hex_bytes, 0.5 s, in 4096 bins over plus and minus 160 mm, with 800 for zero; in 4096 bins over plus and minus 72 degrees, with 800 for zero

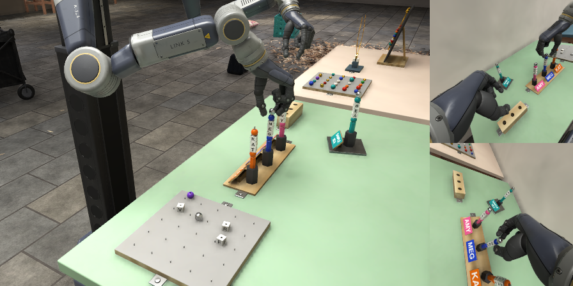R 137 340 818, 0 100 0, 95 0 31, 21, tips 15 29 125, 23 64 125, 7 65 126, -10 40 66, -22 40 58. L 242 282 1130, -21 91 -36, -63 15 76, 18, tips 15 -23 124, 15 -71 126, 6 -43 74, -10 -40 66, -21 -39 59. Base. Camera 487, 0 47 88, 100 0 0

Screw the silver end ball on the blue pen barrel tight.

7F47FC8017FF7FD259C8380080080080080080080080080080080080080A7FC8108037FC802800800800CFB800800800800800800800800800800800800800800800800800800
